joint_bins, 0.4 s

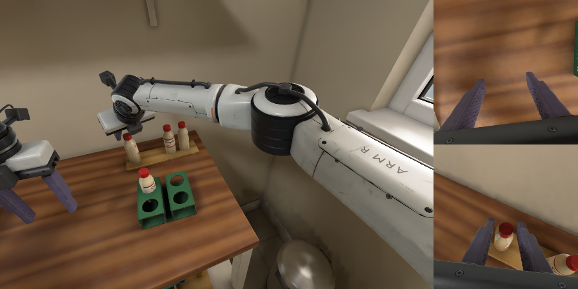R joints 92 -6 -100 44 75 -48 36, 728 92 990, 62 27 -73, 39 -92 0, 39. L joints 103 45 -102 92 -81 87 -133, 501 246 968, 0 0 -100, 2 -100 0, 71. Torso joints 369. Base. Camera 152 -26 1350, 75 -24 -62, -31 -95 0

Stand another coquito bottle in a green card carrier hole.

126 127 122 128 128 133 131 79 128 128 128 128 128 128 128 140 128 128 128 128
